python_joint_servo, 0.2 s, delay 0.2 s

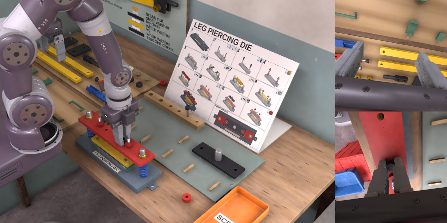R joints 18 -2 37 127 -1 17 74, 276 -262 105, -1 -1 -100, 100 -1 -1, 14. L joints 5 -1 37 107 0 36 -5, 370 217 157, 1 0 -100, 0 100 0, 94. Torso joints 695. Base. Camera -305 -1026 934, 56 56 -61, 70 -71 0
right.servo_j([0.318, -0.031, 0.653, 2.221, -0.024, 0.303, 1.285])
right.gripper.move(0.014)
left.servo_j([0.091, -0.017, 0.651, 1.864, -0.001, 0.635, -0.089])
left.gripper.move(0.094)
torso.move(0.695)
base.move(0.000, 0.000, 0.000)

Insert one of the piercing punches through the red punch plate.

right.servo_j([0.323, -0.030, 0.655, 2.222, -0.008, 0.297, 1.266])
right.gripper.move(0.026)
left.servo_j([0.091, -0.017, 0.651, 1.864, -0.001, 0.636, -0.089])
